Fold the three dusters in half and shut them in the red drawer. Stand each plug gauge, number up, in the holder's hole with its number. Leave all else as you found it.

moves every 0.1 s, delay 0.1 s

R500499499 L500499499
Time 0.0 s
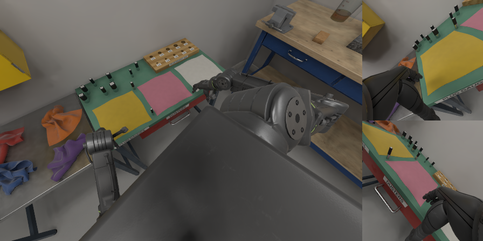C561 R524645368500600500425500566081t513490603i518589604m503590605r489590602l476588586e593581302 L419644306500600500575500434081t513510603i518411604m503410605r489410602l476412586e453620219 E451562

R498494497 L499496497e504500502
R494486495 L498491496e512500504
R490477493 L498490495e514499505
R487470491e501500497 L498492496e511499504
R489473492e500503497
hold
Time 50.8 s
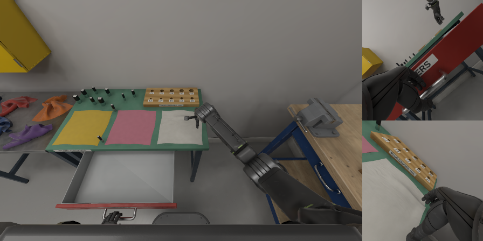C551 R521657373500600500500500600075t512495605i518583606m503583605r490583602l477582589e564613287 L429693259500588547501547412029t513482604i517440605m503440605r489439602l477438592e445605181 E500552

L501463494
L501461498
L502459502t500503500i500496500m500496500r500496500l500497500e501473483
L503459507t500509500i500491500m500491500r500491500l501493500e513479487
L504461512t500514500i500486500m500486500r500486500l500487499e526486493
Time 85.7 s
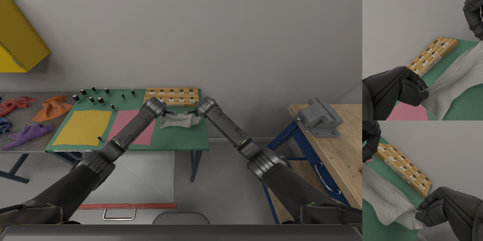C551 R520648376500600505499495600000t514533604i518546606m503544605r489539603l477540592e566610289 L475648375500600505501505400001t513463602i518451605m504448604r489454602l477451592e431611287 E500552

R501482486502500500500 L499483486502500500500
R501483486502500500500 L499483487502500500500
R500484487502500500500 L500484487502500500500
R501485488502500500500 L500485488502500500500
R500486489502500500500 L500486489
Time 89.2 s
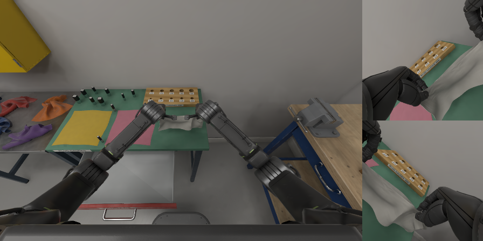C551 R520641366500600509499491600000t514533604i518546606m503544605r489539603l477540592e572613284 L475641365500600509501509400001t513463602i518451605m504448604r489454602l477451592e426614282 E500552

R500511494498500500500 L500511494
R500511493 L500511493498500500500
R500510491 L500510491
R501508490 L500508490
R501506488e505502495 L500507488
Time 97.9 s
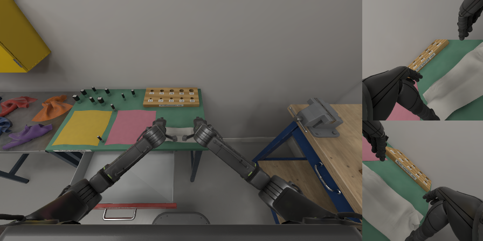C551 R518655355500597523499477597081t513489603i518590604m503590605r489590602l477587586e574620271 L476655354500597523501523403081t512510603i518411604m503410605r489410602l476412586e423621268 E500552

R500494473515500501500 L500493474515500500500
R500496474515500500500 L501495475515500500500
R500497476515500500500 L501497477515500500500
R500501479516500500500 L501501480516500500500
R500503481516500500500 L500504483516500500500
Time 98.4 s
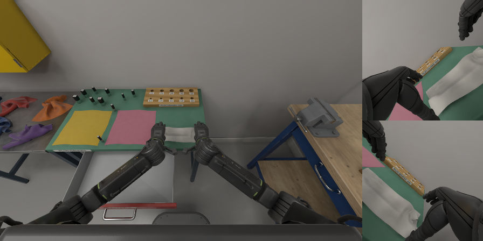C551 R518653347499592539499461592081t513489603i518589604m503590605r489590602l477588586e578623260 L476653347500592540501540408081t512510603i518411604m503410605r489410603l476412586e419624257 E500552

R500507483516500500500 L501507486516500500500
R500508485516500500500 L500508487516500500500
R500510486516500500500 L501509489515500500500
R500511487515500500500e498503482 L500510489515500500500
R500512488515500500500e497503486 L501512491515501500500
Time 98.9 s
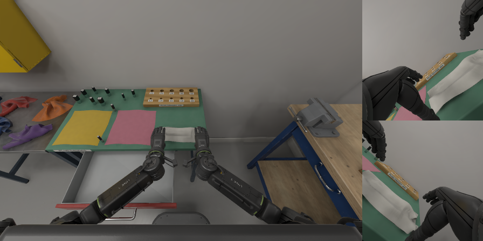C551 R518655342499581559499441581081t513489603i518589604m503590605r489590602l477588586e578625250 L476655342499581559501559419081t512510603i518411604m503410605r489410603l476412586e419626248 E500552

R500514490514500500500 L501514492514501500500
R499516493511500500500 L501517495511501500500
R499518496 L501519497
R499520499 L500521499
R500522501 L500522501
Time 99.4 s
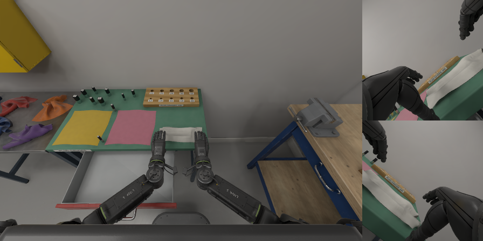C551 R518660339499571570499430571081t513489603i518589604m503590605r489590602l477588586e577627246 L476660340500571570501570429081t512510603i518411604m503410605r489410603l476412586e422627243 E500552

R500523502 L500523502e506501508
R500523503 L500523503
R500522503 L500522503
R500521503 L500520503
R500520502 L500519502
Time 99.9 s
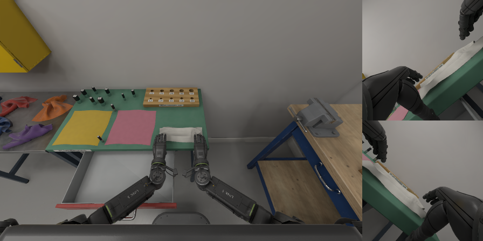C551 R518669340499571571499429571081t513489603i518589604m503590605r489590602l477588586e574627248 L476669342500571571501571429081t512510603i518411604m503410605r489410603l476412586e424628246 E500552

R500518502 L500517502
R500512501 L500512501
hold
hold
hold
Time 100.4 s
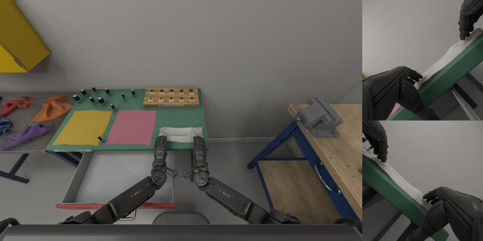C551 R518674341499571571499429571081t513489603i518589604m503590605r489590602l477588586e571628249 L476674342499571571501571429081t512510603i518411604m503410605r489410603l476412586e426628248 E500552

L500500499
hold
R500500499
R500502499 L500501500
R500503499 L500503500
R500505500 L500505500
R500506500 L500506500
R501507500 L500507500
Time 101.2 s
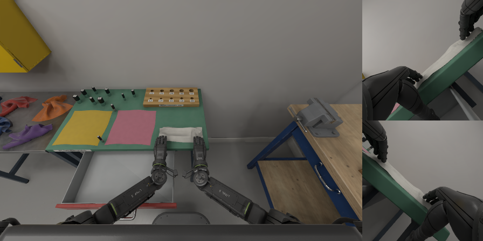C551 R518675341499571571499429571081t513489603i518589604m503590605r489590602l477588586e571628250 L476675343500571571501571429081t512510603i518411604m503410605r489410603l476412586e427628248 E500552

R500507499 L500506500
R500507499 L500506500
R500507499m500497500 L500505500
Rm500495501 L500504500
R500503500m500495501
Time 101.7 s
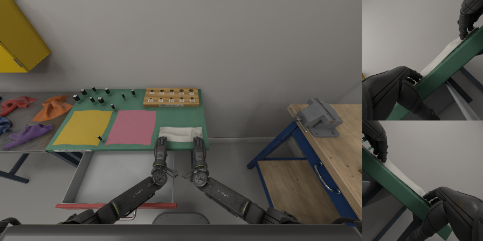C551 R518678342500570571499429570081t513489603i518589604m504594604r489590602l477588586e570628251 L476678343499571571501571429081t512510603i518411604m503410605r489410603l476412586e428628249 E500552

Lm500501500
hold
Ri500498501 Li499501500m500502500
hold
Ri499498501r500500501
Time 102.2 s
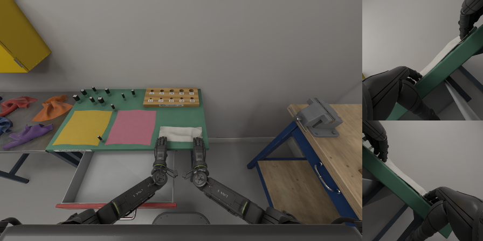C551 R518679342499570571499429570081t513489603i518590604m504590605r489590602l477588586e569628251 L476679343499570571501571430081t512510603i518410604m503409605r489410603l476412586e428628250 E500552

Lm500503501
Rr501499501 Li500502501
Rm500496501
hold
Ri500498501 Lm500504501
Rr500499500
R500501498 L500501498
R500502496i499498501 L500502496
R500502495r499500500 L500502494i500502501
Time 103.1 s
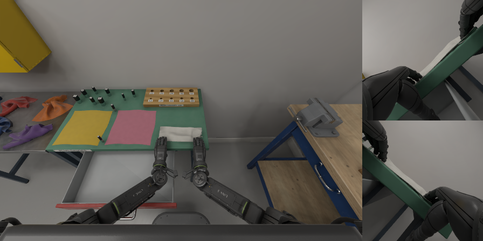C551 R518679342500570571499429570081t513489603i518590604m503590605r490590602l477588586e569628251 L476679343499570571501571430081t512510603i518410604m503409605r489410603l476412586e428628250 E500552

R500501493 L500501493m500505501
R500501492 L500501491
R500501491i500497501 L500501491m500506501
R500501491m499495501 L500501490i500503501
R500501491 L500501489m500506501
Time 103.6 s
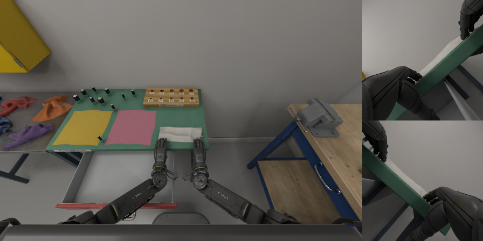C551 R518679340499570571499429570081t513489603i517589604m503591605r489590602l477588586e570628250 L476679341499570571501571430081t512510603i518410604m503409605r489410602l476412586e428628248 E500552

R500501491m500494501 L501501489i500503501m500506501
R501500490i501498501 L501501488m500507501
R501500489 L501501488
R501501489 L500501488
R500501490 L500501488
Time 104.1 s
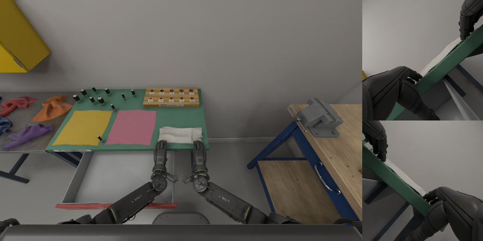C551 R518679336499571571499429571081t513489603i518589604m503590605r489590602l477588586e571628248 L476679337499570571501571430081t512510603i517411604m503410605r489410602l476412586e427628246 E500552

R500501490 L500501488m500507500
R500500490 L500501488
R500500490 L500501488
R500501490 L500501488
R500501490m500494501 L501501488m500506501
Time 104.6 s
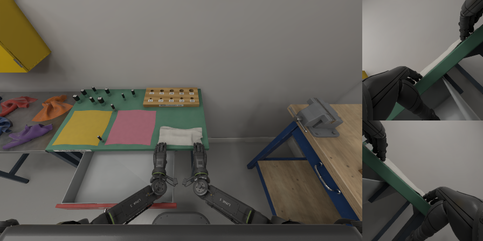C551 R518679334500571571499429571081t513489603i518589604m503590605r489590602l477588586e571628246 L476679334499570571501571430081t512510603i518411604m503411605r489410602l476412586e426628243 E500552

R500501490 L501501488
R500500491i499497501 L501501489
R500500491 L500502490
R500500492 L500502490
R500501492m501494500 L500502491m501505502
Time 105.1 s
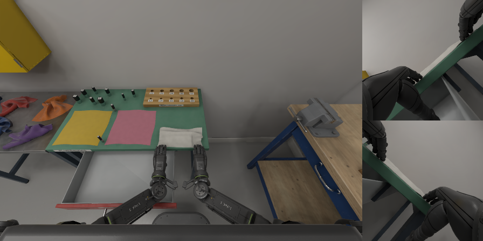C551 R518679330499571571499429571081t513489603i518589604m503590605r489590602l477588586e572628244 L476679330499570571501571430081t512510603i518411604m503411605r489410602l476412586e425628241 E500552

R500501493 L500501491i501501501
hold
Lm500507501
Lm500508501
Rm500495501 Li500503501
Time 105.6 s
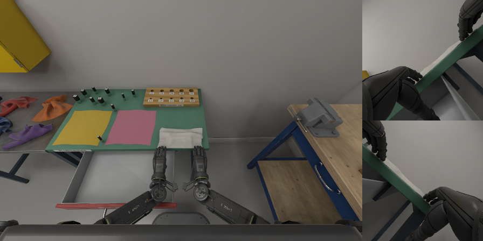C551 R518679329500570571499429570081t513489603i517589604m504589605r489590602l477588586e573628243 L476679328499570571501571430081t512510603i518411604m504409605r489410602l476412586e424628240 E500552

hold
Ri500497501
Li499503501m500508501
hold
R501499498 L500499498
R500497499 L500497499
R500494499 L500495499m500508500
R500493499 L500494499
R500493500i501499500m500497501 L500494500i500499500
R501494502i500502499 L500495502m500503500
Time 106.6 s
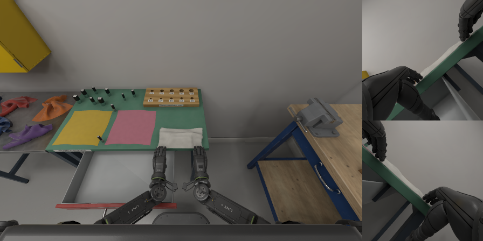C551 R518678329499571571499429571081t513489603i517587605m504586606r489590602l477588586e573628242 L476678328499571571501571429081t512510603i517413605m504414605r489410602l476412586e424628239 E500552

R500495504m500503500 L500496504i500498499m500499500
R500497506m500504499 L500497506m500494500
R500499507m500504499 L500498507m500494500
R500499507 L500499507
R500499507 L500500507m500498500
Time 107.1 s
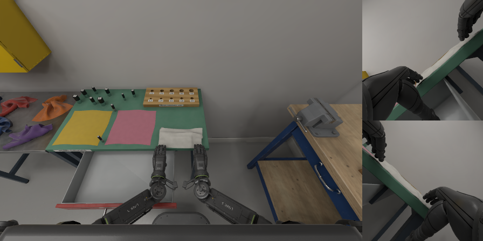C551 R518676330499571571499429571081t513489603i517589604m504588605r489590602l477588586e573628243 L476676330499571571501571429081t512510603i517414605m504412605r489410602l476412586e424628240 E500552

R500499507 L500500507
R500500507 L500499507
R500500507 L500499507
R500500507 L500499507
R500500507 L500500507
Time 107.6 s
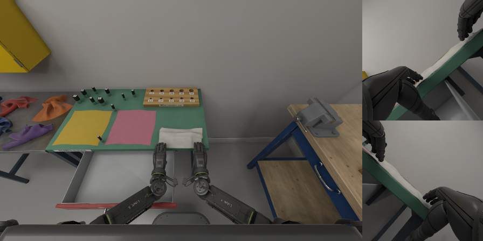C551 R518676333499571571499429571081t513489603i517589604m504589605r489590602l477588586e572628245 L476676333499571571501571429081t512510603i517414605m504411606r489410602l476412586e425628242 E500552

R500501506 L500501505
R500502504 L500503504
R500504502 L500504502
R500506500 L500506500
R500506499 L500506498
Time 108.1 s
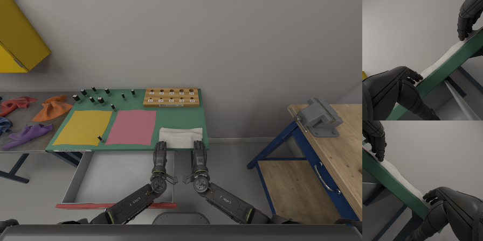C551 R518677336499571571499429571081t513489603i517589604m504589605r489590602l477588586e572628246 L476677335499571571501571429081t512510603i517414605m504411606r489410602l476412586e426628243 E500552

R500505497 L500506497
R500504495 L500504495
R500502494 L500503494i500498499
R500501492 L500502492
R500500491 L500501491i501499500
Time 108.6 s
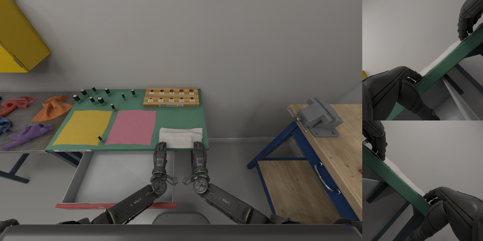C551 R518679335499571571499429571081t513489603i517590604m504591605r489590602l477588586e571628246 L476679335499570571501571430081t512510603i517411604m504409605r489410602l476412586e426628244 E500552

R500500491 L500501490m500503500
R500500491m500497501 L500500490
R500500491 L500500491i500501500
R500500491i500498501m500496501 L500500491i500502501m500504501
R500500491 L500500491
